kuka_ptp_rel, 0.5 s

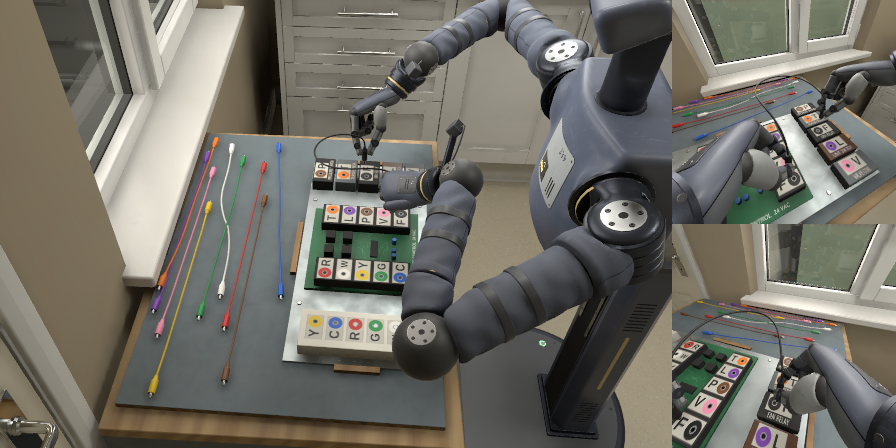R joints 62 78 -67 132 64 -45 72, 458 -192 114, 1 54 -84, 100 -1 0, 0, tips 15 38 124, 17 59 127, 7 45 63, -10 42 56, -22 42 51. L joints 72 30 -81 137 37 -78 110, 382 -54 114, -6 -54 -84, -99 11 0, 0, tips 16 -39 124, 16 -60 127, 6 -45 63, -10 -43 56, -22 -41 51. Torso joints 632. Base. Camera 445 889 977, 5 -70 -71, -100 -8 1

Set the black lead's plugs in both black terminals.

R: PTP_REL {A1 -2.35, A2 -0.51, A3 -1.11, A4 0.69, A5 -4.66, A6 1.33, A7 2.63}
L: PTP_REL {A1 -2.20, A2 -1.03, A3 -1.87, A4 -0.36, A5 -3.68, A6 -0.06, A7 0.67}
